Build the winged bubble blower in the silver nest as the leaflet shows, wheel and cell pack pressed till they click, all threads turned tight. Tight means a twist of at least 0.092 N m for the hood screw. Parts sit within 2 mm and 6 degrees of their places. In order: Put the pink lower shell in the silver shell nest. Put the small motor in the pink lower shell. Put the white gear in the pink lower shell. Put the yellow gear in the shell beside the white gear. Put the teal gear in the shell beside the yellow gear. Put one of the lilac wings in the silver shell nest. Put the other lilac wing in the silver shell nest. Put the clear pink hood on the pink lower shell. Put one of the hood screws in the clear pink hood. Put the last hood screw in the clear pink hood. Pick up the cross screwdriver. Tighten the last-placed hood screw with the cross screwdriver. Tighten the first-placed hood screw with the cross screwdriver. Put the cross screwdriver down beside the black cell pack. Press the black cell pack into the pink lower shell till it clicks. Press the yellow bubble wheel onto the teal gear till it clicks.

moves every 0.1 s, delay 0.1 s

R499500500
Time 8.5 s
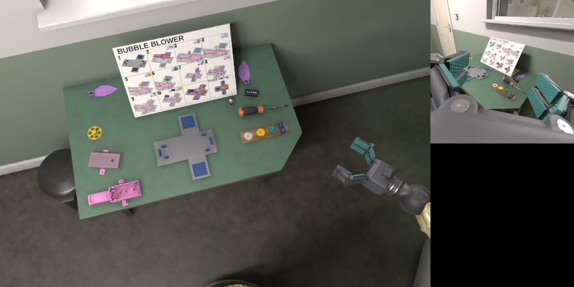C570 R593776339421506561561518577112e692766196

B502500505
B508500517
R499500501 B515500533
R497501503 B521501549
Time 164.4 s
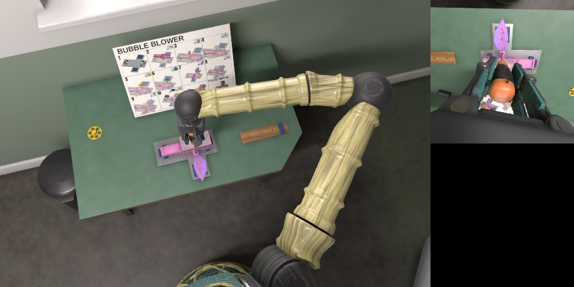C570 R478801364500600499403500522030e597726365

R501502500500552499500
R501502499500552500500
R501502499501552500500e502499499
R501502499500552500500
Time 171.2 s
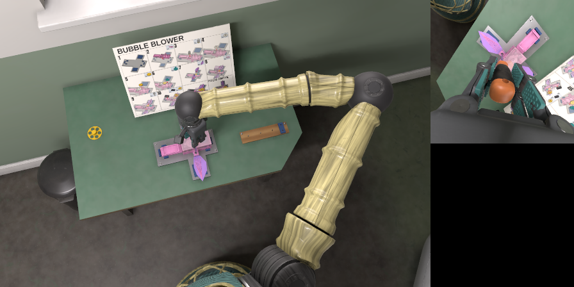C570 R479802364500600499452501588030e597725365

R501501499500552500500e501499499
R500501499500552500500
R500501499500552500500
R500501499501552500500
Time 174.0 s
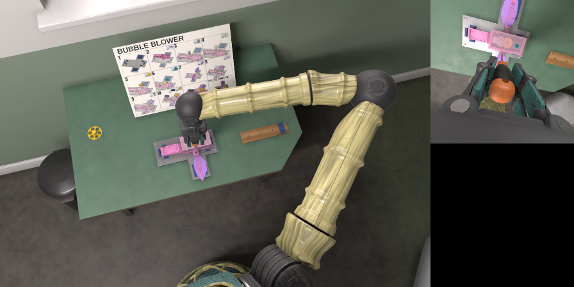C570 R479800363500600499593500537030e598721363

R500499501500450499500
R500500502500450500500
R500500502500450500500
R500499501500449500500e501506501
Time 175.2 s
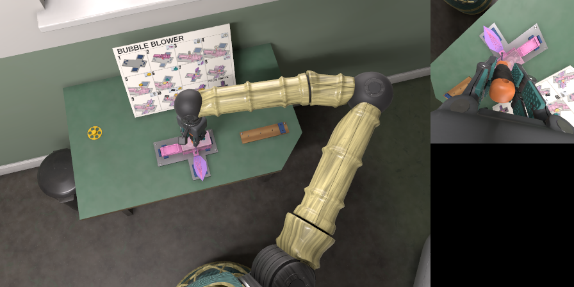C570 R478800365500600499411501546030e597726365

R498499499501449500500e499503501
R498499498500450500500
R498500499500450500500
R498500498500449500500
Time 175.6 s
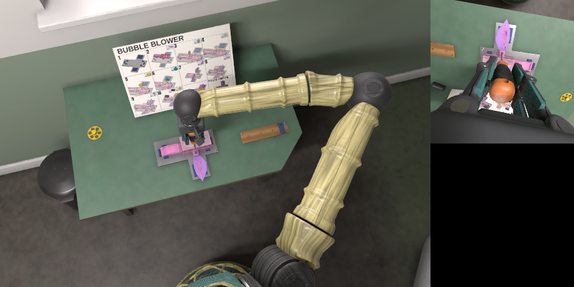C570 R478800364500600500404500472030e597727365

R499500497500449499500e499505502
R499499498500464499500
R499499500500485500500
hold
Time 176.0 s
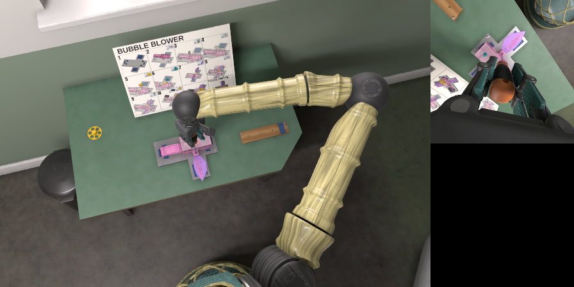C570 R477800364500600499431500428030e596728366

hold
R501502499
R501504498
R500505498
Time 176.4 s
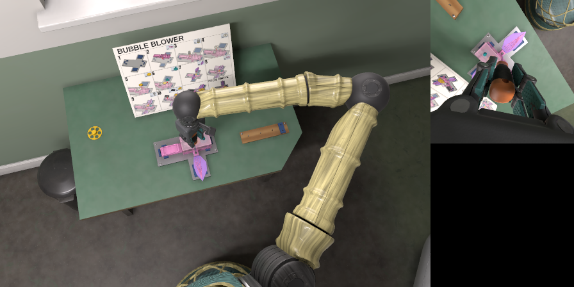C570 R478801364500600499431500428030e597729366

R500505499500504500500
R500504501500521500500
R500503501500541500500
R500502501500550500500
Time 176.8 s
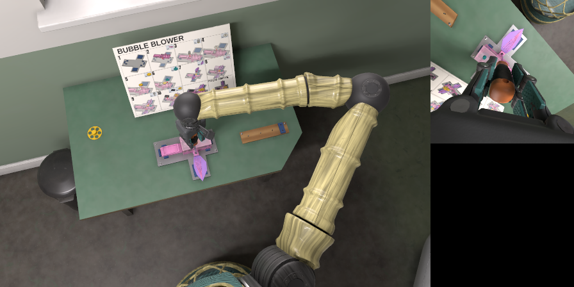C570 R478802364500600499412500453030e597728366

R501502501500552500500
R501502501500552500500e501502500
R502502501500553500500
R502502501500549500500
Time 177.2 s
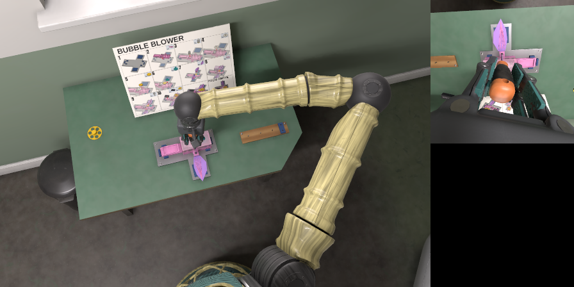C570 R478802364500600499404500528030e597728365

R501502500500538500500
R500502500501526499500
R500502500501520499500
R501502500500519500500
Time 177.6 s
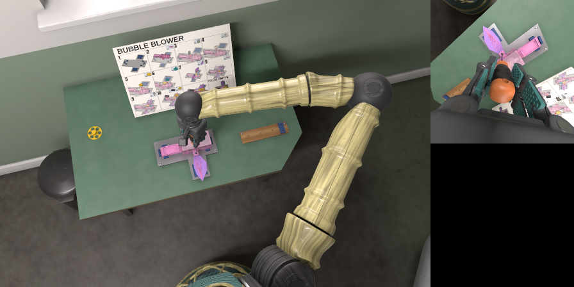C570 R478802364500600499426501567030e597727365

R501502500500519500500
R501502500501520500500
R500502500501520499500
R500502500500519499500
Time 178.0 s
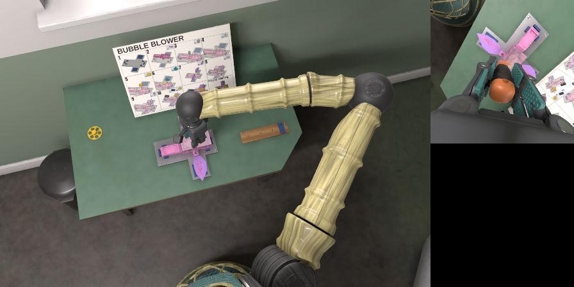C570 R479802364500600499448501585030e598726365

R501502500500519499500
R501502499501519500500
R501502499501519500500
R500502500500519499500e499502501
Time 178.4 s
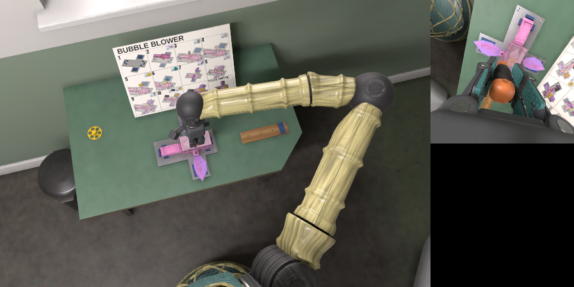C570 R479802364499600499474500596030e598726364

R500502500500520499500
R500502499500519499500
R501502499501519500500
R501502499501519500500
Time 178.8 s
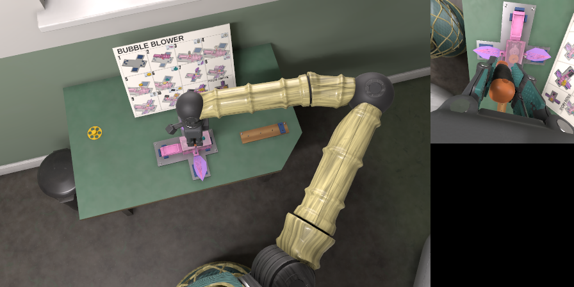C570 R479802364500600499502501600030e598726364

R500502500500519499500
R500502500500519499500
R500502499500520499500
R500502499501520499500
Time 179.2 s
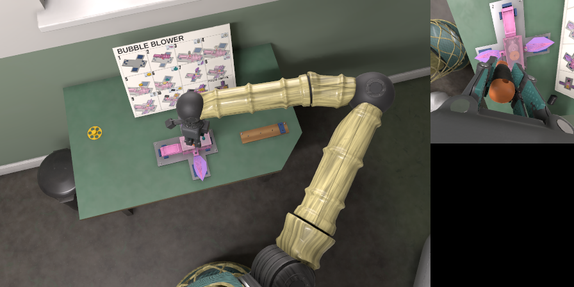C570 R479802363500600499531501595030e598725364

R500502499500519499500
R500502499500519499500
R501502499500519500500
R501502499500519500500
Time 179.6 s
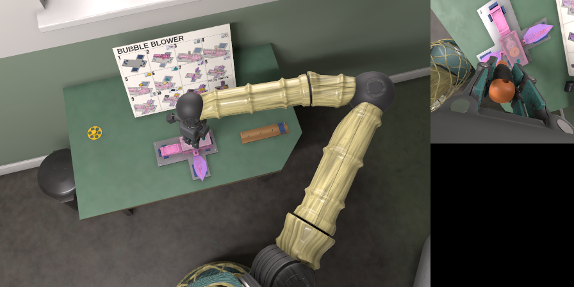C570 R479802363499600499556501583030e598724364

R499499500500496500500
hold
hold
hold
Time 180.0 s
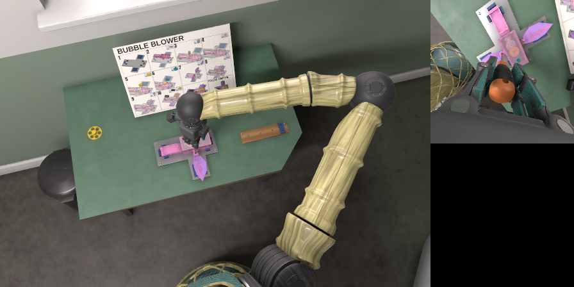C570 R479802363500600499553501585030e598724364

R500500499
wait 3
R500499500
R500497500
R500495500
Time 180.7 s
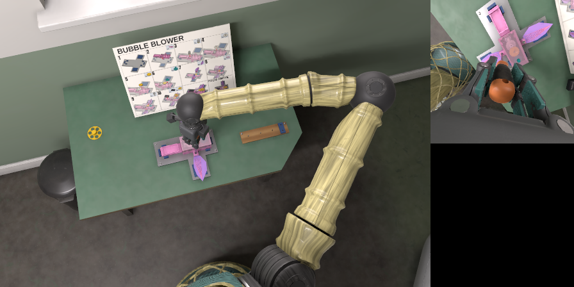C570 R479802363499600499553501585030e598724364

R500493499
R499492499
R499493499
R499496500
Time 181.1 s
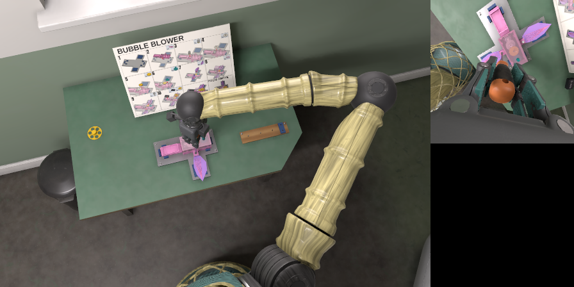C570 R479799363499600499553501585030e598723363

R500498500
hold
hold
hold
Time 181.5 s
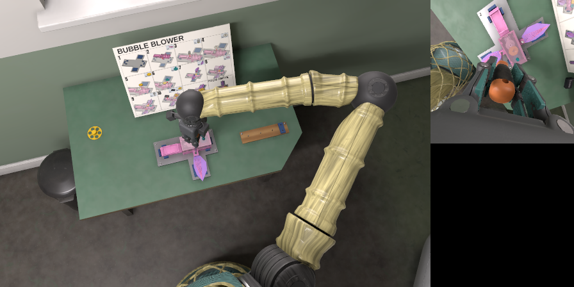C570 R479799363499600499553501585030e598723363

hold
hold
hold
hold
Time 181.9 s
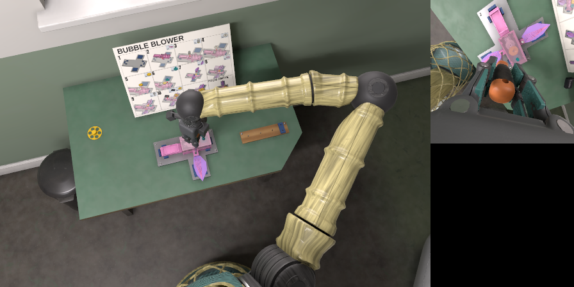C570 R479799363499600499553501585030e598723363

hold
hold
hold
R499486500500498500500
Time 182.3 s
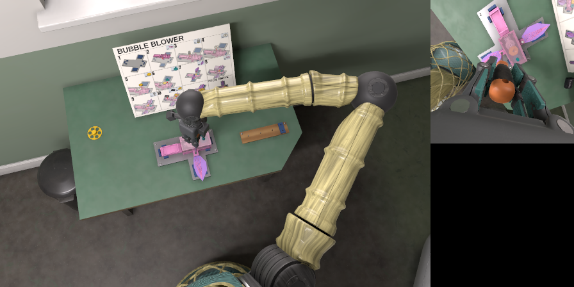C570 R479799363499600499553501585030e598723363

R498473501500494500500
R498472504500482499500
R496480507500468499500
R495490511500458500500e495503503
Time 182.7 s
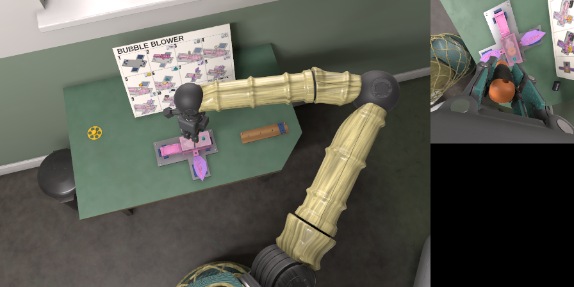C570 R478789365500600499528501596030e598720362

R495496513500453500500
R496499513500451500500
R495499512500450500500
R495499512500451500500
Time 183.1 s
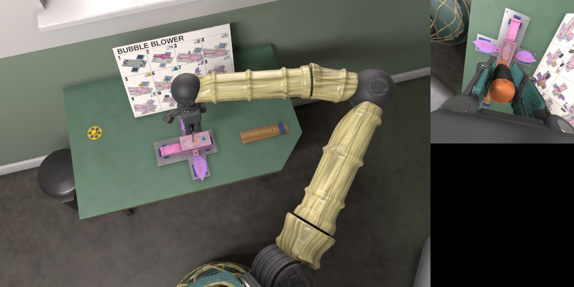C570 R477788371500600498457502590030e596721364

R495499512500451500500e495504504
R495499512501450500500e496505504
R495500512501450500500e495505504
R495500512500450500500
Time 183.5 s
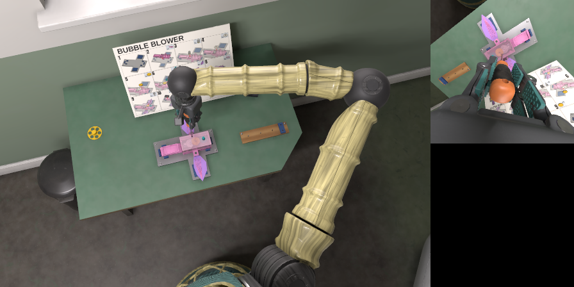C570 R475788376501600499407501537030e594723366

R495501512500451500500
R495501512500453500500
R496503511500457500500
R497509508501466500500
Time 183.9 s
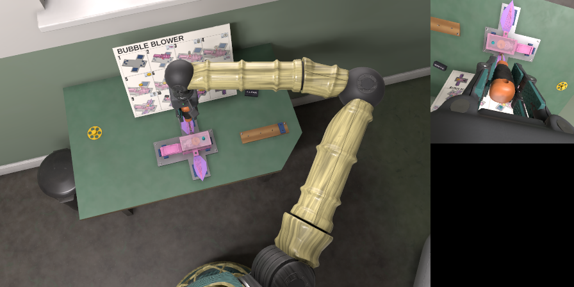C570 R473789382501600498405500468030e591724367

R498517505501477500500
R499522502500488500500
R499521500
R500512499
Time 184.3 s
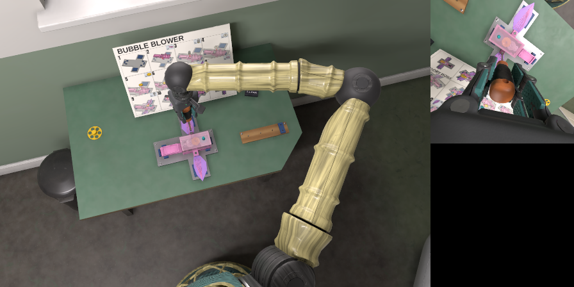C570 R472797383501600499415500448030e590727368

R500504499
hold
hold
R499501499
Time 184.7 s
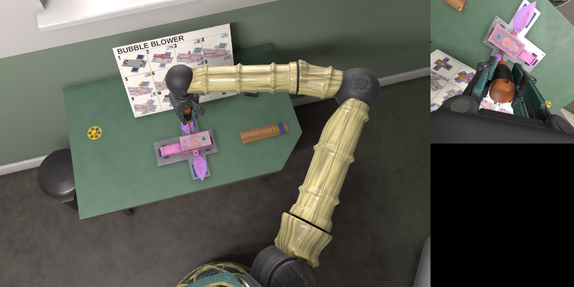C570 R472798383501600499414500448030e590727369

R499503499
R499504499500500501500e501506501
R500505499500503501500
R502504500500521501500
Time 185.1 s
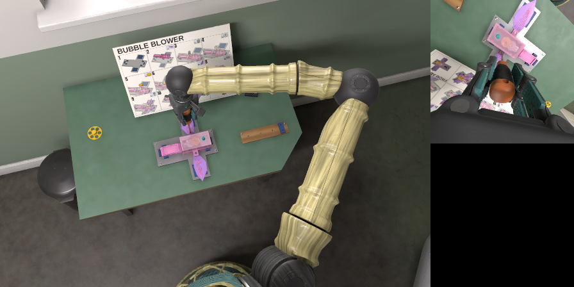C570 R472800383500600499413500450030e590729369

R501502500500541500500
R501502501500550500500
R501501501500552500500
R502501500500553500500e502500499
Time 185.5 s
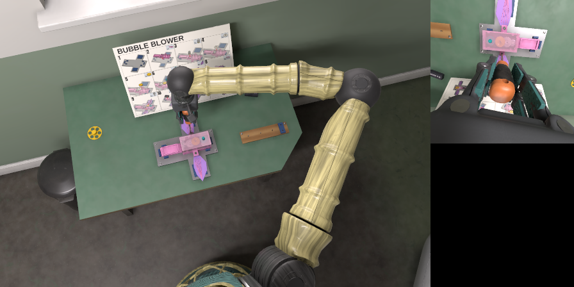C570 R473800383500600499401500516030e591727368

R501501500500552500500
R501501500500552500500
R501501499500552500500
R501501499500552500500
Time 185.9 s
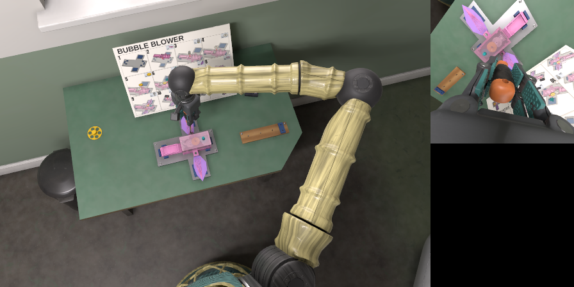C570 R473800383500600499441501581030e591726368

R501501499500552500500
R500501499500552500500e502498499
R500501498501551500500
R500501498501551500500
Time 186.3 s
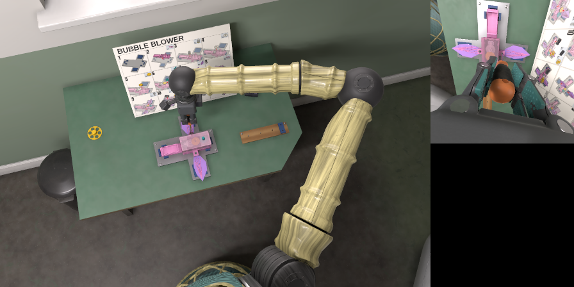C570 R474800383500600499515501599030e591724367

R500501499500552501500
R500501499500552500500e502498499
R499501499501552500500
R499501498501552500500
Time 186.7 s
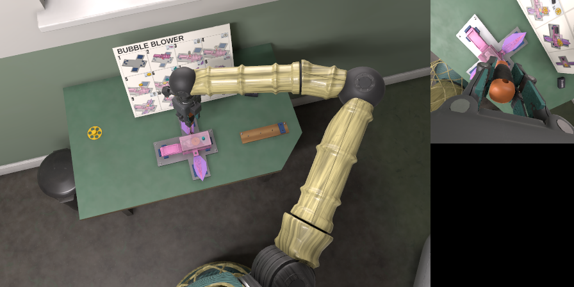C570 R474800382500600499580501560030e591723367

R499501499501552500500
R499501499501552500500e498498500
R499501499500552500500
R499501499500552500500
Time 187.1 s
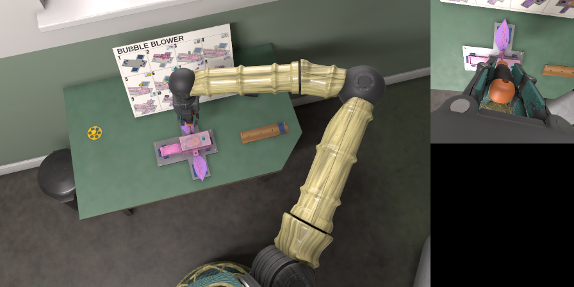C570 R473800382500600499599500486030e591721367

R499501499500552500500
R498501499500551499500
R498501500500551499500e496494500
R499501500500551499500
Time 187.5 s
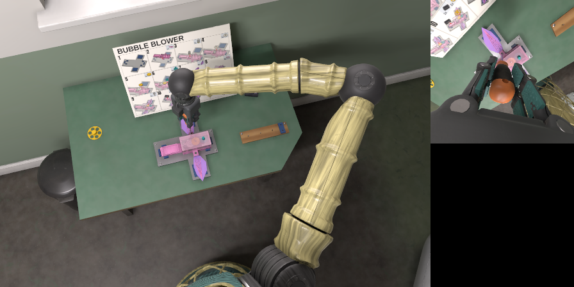C570 R473801382500600499561499421030e589718366

R500501500500537500500
R500501499500516500500
hold
hold
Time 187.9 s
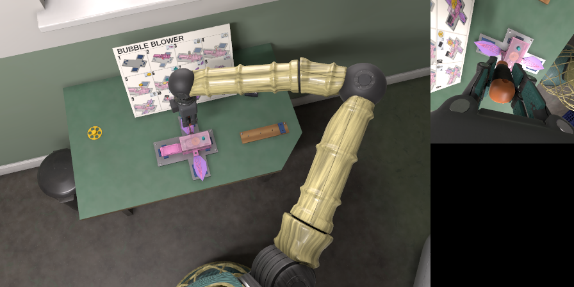C570 R473801382499600499531500405030e589717366

R500501500500499499500
hold
hold
R500497499500494499500
R500493499500486499500
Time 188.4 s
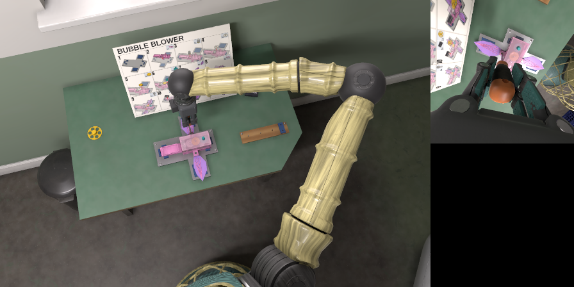C570 R473801382499600499533499405030e589717366

R500493499500471500500
R500495498500457500500e503507501
R501498498500450500500
R501500500500449500500
